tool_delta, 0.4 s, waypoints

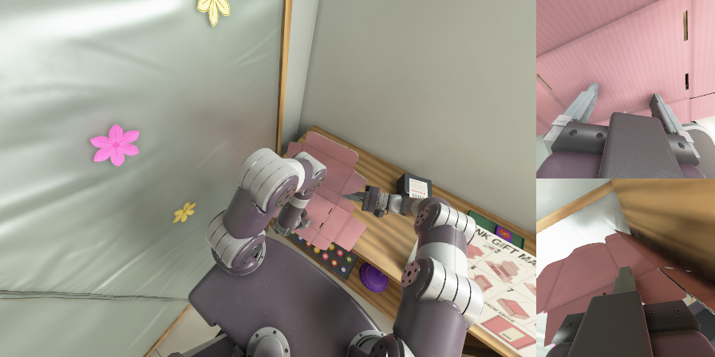R 310 716 404, -87 28 40, 13 92 -37, 0. L 155 844 385, 44 71 55, 46 35 -82, 94. Base. Head 39 56. Camera 1626, 0 83 56, 100 0 0

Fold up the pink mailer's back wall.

R503510508482505499500 L502502512483484501500 B500500500
